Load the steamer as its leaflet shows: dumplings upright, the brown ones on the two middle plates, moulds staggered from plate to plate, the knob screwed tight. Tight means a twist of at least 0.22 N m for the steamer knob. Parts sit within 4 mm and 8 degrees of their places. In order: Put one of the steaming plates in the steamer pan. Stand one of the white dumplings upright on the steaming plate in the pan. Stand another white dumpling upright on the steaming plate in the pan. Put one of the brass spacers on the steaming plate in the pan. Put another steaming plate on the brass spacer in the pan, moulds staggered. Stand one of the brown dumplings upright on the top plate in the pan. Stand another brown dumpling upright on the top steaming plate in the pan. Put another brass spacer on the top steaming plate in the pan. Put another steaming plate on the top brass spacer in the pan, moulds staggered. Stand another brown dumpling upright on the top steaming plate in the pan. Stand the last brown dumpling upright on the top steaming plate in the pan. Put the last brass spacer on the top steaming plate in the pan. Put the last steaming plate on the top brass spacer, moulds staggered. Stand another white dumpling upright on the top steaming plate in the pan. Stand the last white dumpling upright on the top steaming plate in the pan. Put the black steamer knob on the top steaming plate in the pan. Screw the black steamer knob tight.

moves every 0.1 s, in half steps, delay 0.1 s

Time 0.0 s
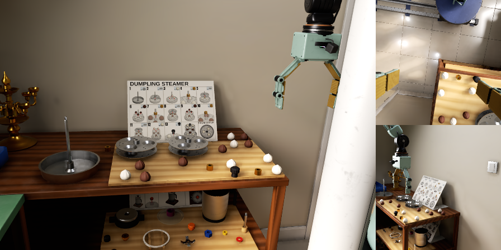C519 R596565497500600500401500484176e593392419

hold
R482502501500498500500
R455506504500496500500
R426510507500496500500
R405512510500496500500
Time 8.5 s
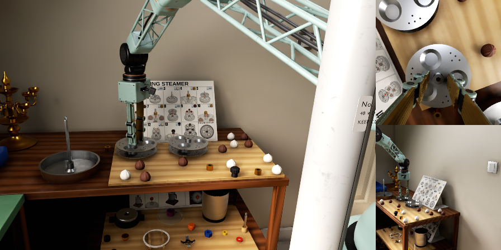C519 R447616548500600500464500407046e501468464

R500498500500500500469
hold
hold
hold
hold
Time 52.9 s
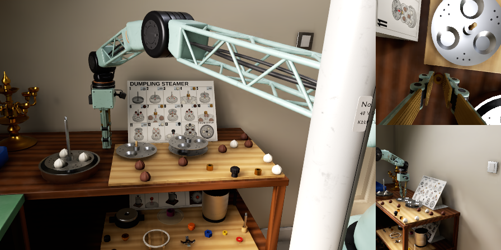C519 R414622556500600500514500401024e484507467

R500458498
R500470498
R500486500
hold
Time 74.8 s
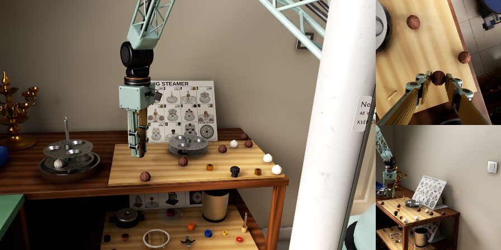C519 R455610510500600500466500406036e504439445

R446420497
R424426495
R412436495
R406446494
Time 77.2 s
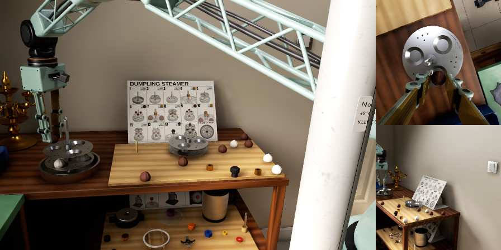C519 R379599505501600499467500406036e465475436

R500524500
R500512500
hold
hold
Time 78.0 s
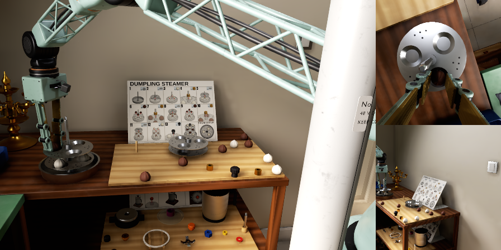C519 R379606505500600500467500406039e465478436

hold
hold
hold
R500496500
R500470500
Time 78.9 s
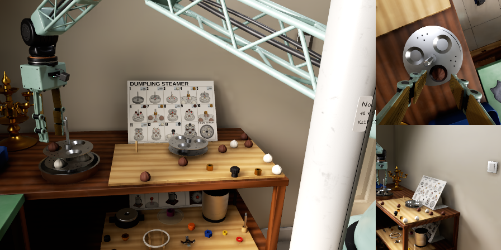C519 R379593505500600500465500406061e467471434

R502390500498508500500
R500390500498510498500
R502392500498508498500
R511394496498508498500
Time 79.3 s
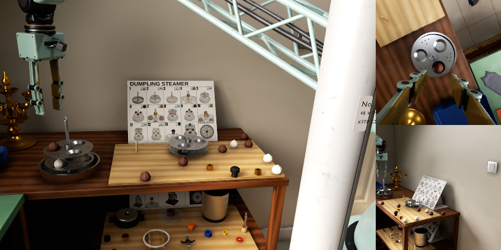C519 R380569505499600501458500409061e470461431

R527402495498508498500
R555430489498508498500
R582458484498508498500
R596480482498508500500
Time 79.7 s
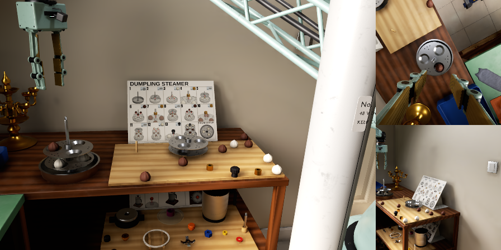C519 R386548504500600501453501412061e477448428

R603488479498508500500
R609492479498510498500
R609494479498510498500
R607494478496508497500
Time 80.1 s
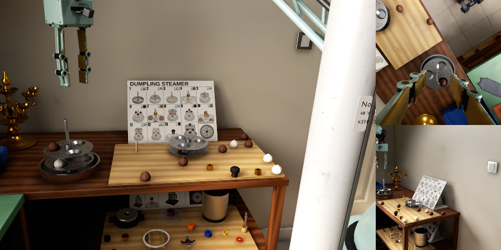C519 R412546499498600501446500416061e497422421

R607494478497508495500
R607496480499508496500
R609496479499508496500
R609496479497508495500
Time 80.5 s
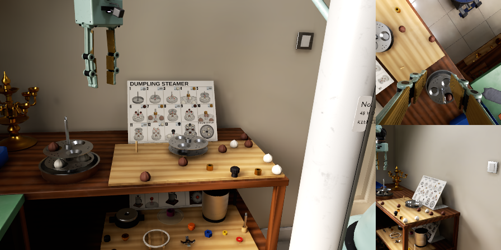C519 R432545494498600501442500419061e509411416

R607498480497508495500
R598520483497508495500
R584546484497508495500
R552580491499508496500
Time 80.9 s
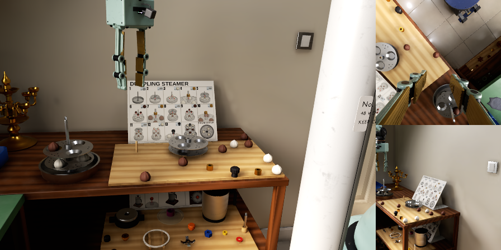C519 R458548489498600501436499423061e525401412

R523600496499508496500
R504610501499510496500
R500612502500510498500
R500608498500508498500
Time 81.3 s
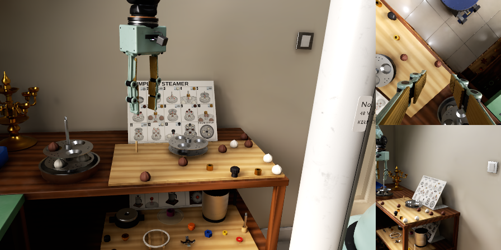C519 R463567489500600500431499427061e520406418

R500608500502508500500
R500610502502508500500
R500606500502508500500
R498596502502508502500
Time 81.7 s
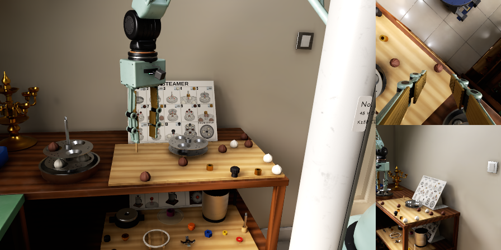C519 R464591489501600499427500432061e512418429

R500578500502508502500
R500554498504508503500
R500538500
R500518500502502500500
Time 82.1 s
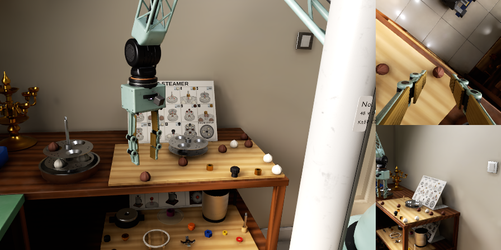C519 R463609489500600499423500437061e506428436

hold
hold
hold
R500520500
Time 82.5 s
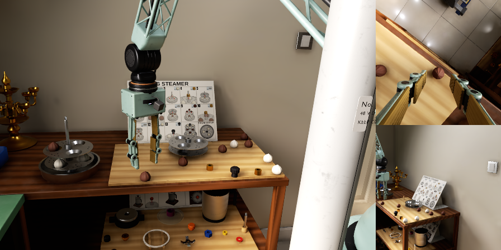C519 R463611489500600500422500437061e505429437

R502540500
R502552500
R500546500
R500534500
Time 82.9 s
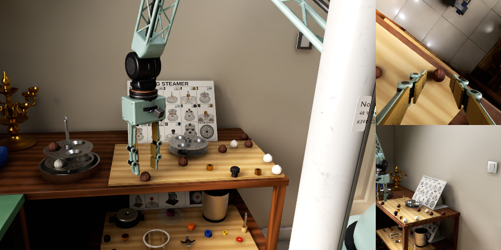C519 R464620489500600500422500437061e502436441

R500520500
R500506500
hold
hold
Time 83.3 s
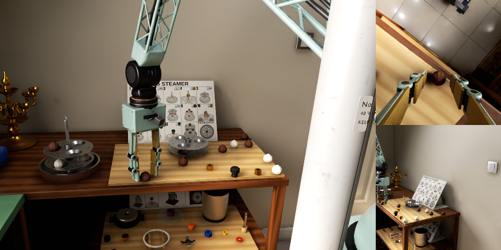C519 R463624489500600500422500437061e501438442

R500500498
R500502500500500500472
R500500500
hold
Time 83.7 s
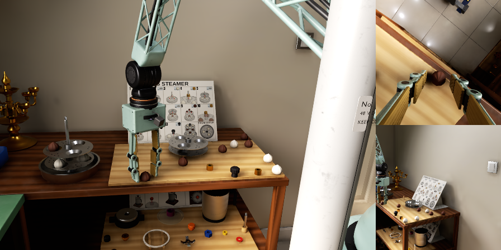C519 R463624489500600500422500437061e501438442

hold
hold
hold
R500498500
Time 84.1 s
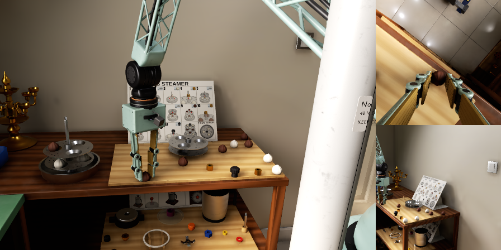C519 R463624489500600500422500437036e501438442

R500490500500500500494
R500476500
R500460500
R500452500
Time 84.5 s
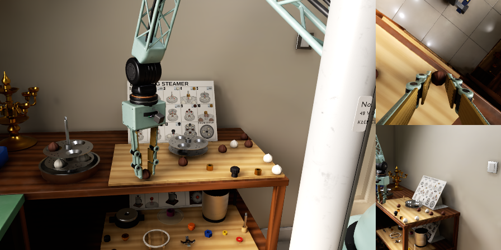C519 R463620489500600500422500437036e502436441

R500458500
R500470500
hold
R500496500
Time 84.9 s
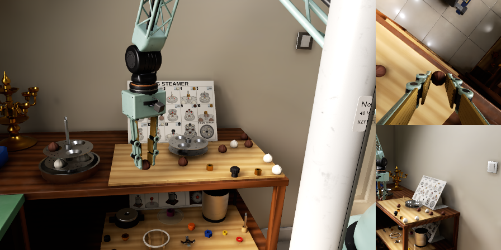C519 R463612488500600500422500437036e505429437

hold
hold
R489496527500506500500
R481492553500512500500
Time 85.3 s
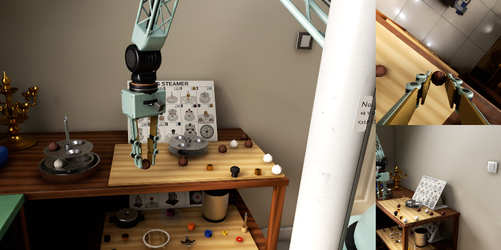C519 R463611491500600501421500439036e505430438

R472488576498514500500
R468486590500514502500
R465486595502514502500
R461488595504514503500
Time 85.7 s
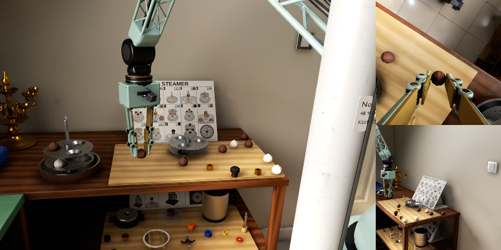C519 R457609507501600498415499447036e505436443

R456486590506514501500
R446484586506512501500
R431482569506512501500
R416482550506514503500
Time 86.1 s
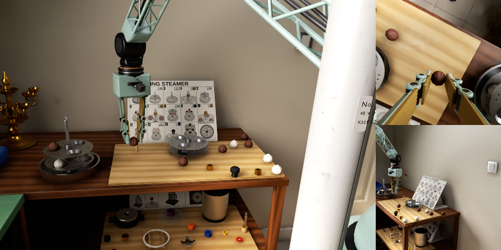C519 R446605526501600498410500455036e502448451

R404482524506514503500
R400482503504514503500
R400484482504514503500
R401486473504514503500
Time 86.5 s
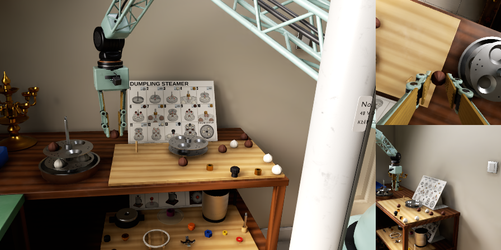C519 R423600529501600499406501467036e490460451

R403490465502512502500
R405492463502512502500
R415496465502514502500
R428506471500512502500
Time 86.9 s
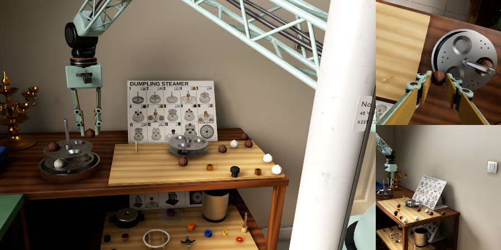C519 R403598521501600500403501477036e478467445

R454522484500508502500
R479534492
R494532499
R500522500
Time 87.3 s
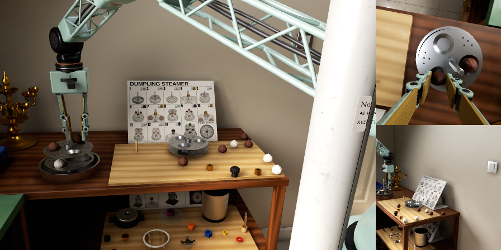C519 R396603519501600500402501481036e474473444

R500512500
hold
hold
hold
R500500500500500500524
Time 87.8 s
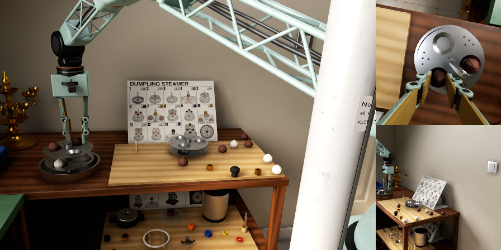C519 R396606519500600500402500481036e474473444

hold
hold
hold
hold
hold
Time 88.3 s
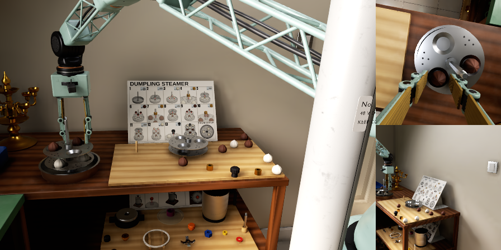C519 R396606519500600500402500481060e474473444

R500496500
R502470500500498500500
R504440503
R513412508500496500500
